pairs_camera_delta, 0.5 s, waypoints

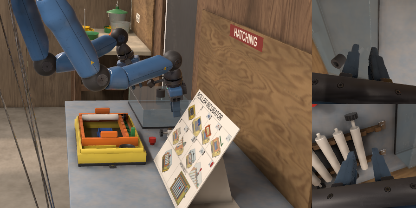R 77 28 2053, 8 86 51, -16 -49 85, 32. L -82 -82 2236, 31 87 38, -95 27 16, 22. Base. Camera 710, 5 -96 -28

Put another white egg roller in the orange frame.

R: position x=+37 y=+47 z=+18 rotation rx=-3.0 ry=+0.1 rz=-1.0 | L: position x=+0 y=+0 z=+0 | base forward=+0 left=+0 turn_left=+0.0
